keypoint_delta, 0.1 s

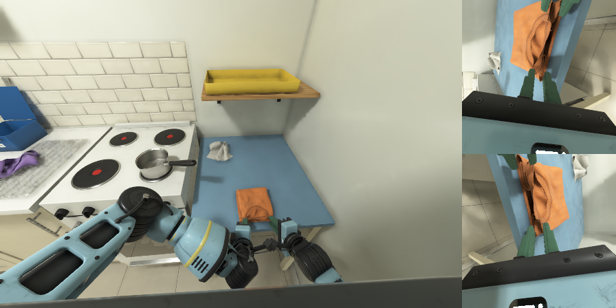R 168 614 302, -29 52 80, -6 -85 53, 16. L 57 613 290, 15 53 84, 4 84 -54, 17. Base. Head -3 40. Camera 1448, 0 64 76, 100 0 0

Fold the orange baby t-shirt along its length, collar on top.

R501496492 L501497492 B500500500
